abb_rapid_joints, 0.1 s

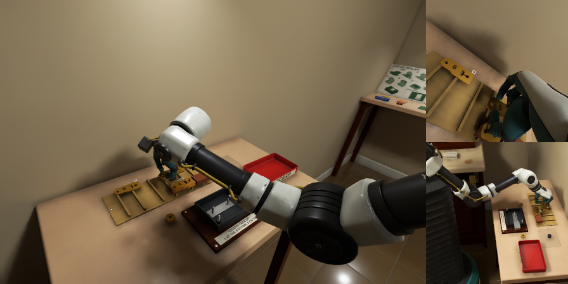R joints 30 11 73 -5 -70 24, 589 -366 911, -2 -1 -100, 89 -45 -1, 12, tips 18 28 107, 18 64 108, 6 45 62, -10 43 56, -22 41 51. Torso joints 429. Base. Camera 276 65 1313, 33 -82 -47, -90 -42 9
MoveAbsJ [29.8,11.2,73.1,-5.5,-69.6,24.1], vmax, fine, tool0;
g_MoveTo 11.7;
Set_thumb [17.6,28.1,106.9];
Set_index [18.4,64.4,108.3];
Set_middle [6.4,45.2,62.4];
Set_ring [-10.1,43.3,55.7];
Set_little [-21.8,41.3,50.9];
Set_torso [428.6];
Set_base [0.0,0.0,0.0];

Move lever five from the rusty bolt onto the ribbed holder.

MoveAbsJ [37.1,9.5,58.5,-8.5,-62.2,24.4], vmax, fine, tool0;
g_MoveTo 0.0;
Set_thumb [17.9,38.9,101.5];
Set_index [19.1,52.5,102.7];
Set_middle [6.4,44.5,63.2];
Set_ring [-10.2,43.6,55.4];
Set_little [-21.1,40.5,51.8];
